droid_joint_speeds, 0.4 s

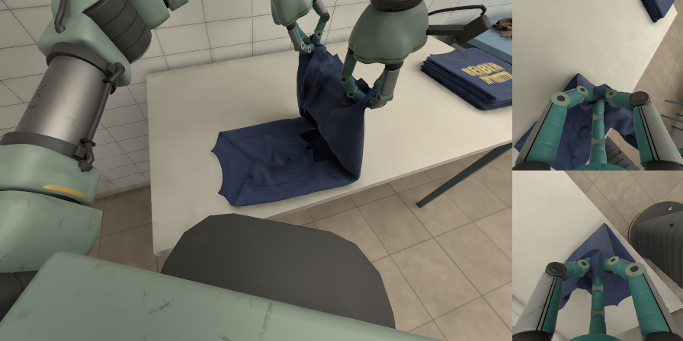R joints 123 24 -96 102 -114 126 77, 456 -122 263, 12 -21 -97, -68 69 -23, 5, tips 0 -12 145, 8 4 143, -9 6 143. L joints 103 17 -82 64 -100 83 -51, 660 -10 261, 29 -52 -81, 15 -81 57, 3, tips 0 11 144, 8 -3 143, -9 -4 143. Torso joints 265. Base. Head 11 54. Camera 98 14 490, 57 12 -82, 20 -98 0

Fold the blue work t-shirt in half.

[-0.18, -0.21, 0.09, 0.23, -0.08, -0.05, 0.48, 0.95, 0.000, 0.000, 0.000, 0.000, 0.000, 0.000, 0.000, 0.000, 0.000, -0.18, 0.37, 0.02, 0.50, -0.05, -0.17, 0.16, 0.95, 0.000, 0.000, 0.000, 0.000, 0.000, 0.000, 0.000, 0.000, 0.000, 0.000, 0.000, 0.000, 0.000, 0.00, 0.00]
